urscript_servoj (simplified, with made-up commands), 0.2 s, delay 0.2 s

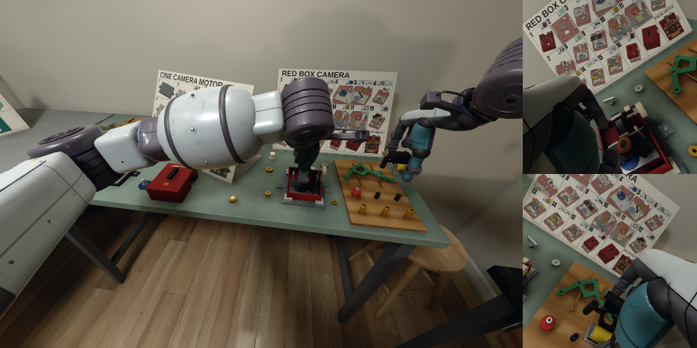R joints 134 66 -87 122 67 -76 58, 713 -272 137, 1 0 -100, 100 -1 1, 56, tips 22 6 154, 22 110 155, 9 55 79. L joints 115 29 -74 118 46 -98 79, 710 -37 80, 5 0 -100, -100 0 -5, 20, tips 24 -30 133, 25 -87 136, 9 -54 93. Torso joints 281. Base. Head 9 39. Camera 263 12 421, 77 12 -63, 15 -99 0
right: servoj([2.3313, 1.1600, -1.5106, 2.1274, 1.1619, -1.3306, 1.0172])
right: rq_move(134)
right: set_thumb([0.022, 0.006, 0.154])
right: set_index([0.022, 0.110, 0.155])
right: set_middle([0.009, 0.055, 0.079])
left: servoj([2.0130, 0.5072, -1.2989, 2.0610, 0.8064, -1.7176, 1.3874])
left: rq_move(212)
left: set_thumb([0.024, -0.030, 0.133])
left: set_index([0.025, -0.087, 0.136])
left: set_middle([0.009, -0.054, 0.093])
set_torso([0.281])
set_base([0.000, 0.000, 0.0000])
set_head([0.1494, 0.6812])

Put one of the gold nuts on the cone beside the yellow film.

right: rq_move(167)
right: set_thumb([0.022, 0.021, 0.154])
right: set_index([0.023, 0.095, 0.156])
left: servoj([2.0287, 0.5334, -1.2885, 2.0846, 0.8345, -1.7256, 1.3835])
left: rq_move(211)
left: set_thumb([0.024, -0.029, 0.133])
left: set_index([0.025, -0.087, 0.135])
left: set_middle([0.009, -0.054, 0.092])
set_head([0.1482, 0.6811])
